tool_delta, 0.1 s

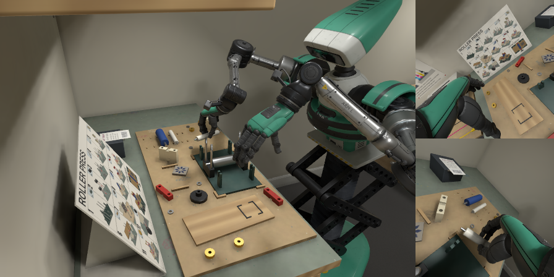R 5 513 991, -5 100 1, -64 -4 77, 14, tips 15 33 123, 24 63 125, 6 63 125, -11 42 56, -22 42 51. L 130 375 617, 0 100 0, 94 0 35, 96, tips 15 12 123, 21 -106 124, 4 -106 125, -12 -107 122, -28 -104 102. Base. Camera 1415, 0 47 88, 100 -1 0

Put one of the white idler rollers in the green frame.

R500463495504497529486t501514496i499494498m500493497r500500500l501499501 L500500500500500500500 B500500500
